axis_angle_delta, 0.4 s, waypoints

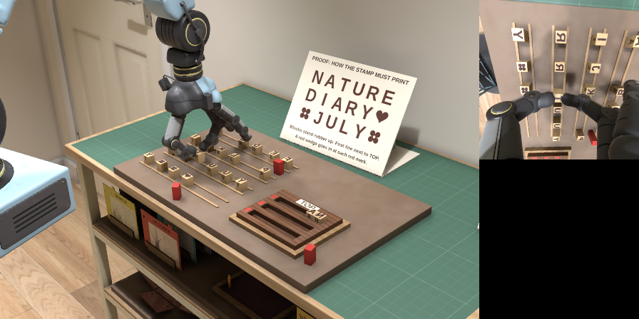R 577 -65 59, 4 -1 -100, 95 -30 4, 11, tips 0 -20 158, 30 118 163, 0 14 160, -30 113 166. Camera -443 -854 695, 74 49 -46, 53 -84 -5

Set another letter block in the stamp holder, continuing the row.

position: -2.2 -8.3 1.8; rotation: 0.31 0.78 -0.54 0.1; gripper: 0.0; thumb: 0.0 0.1 -0.1; index: 0.0 -0.5 0.4; middle: 0.0 -0.3 -0.1; ring: 0.0 0.0 0.0
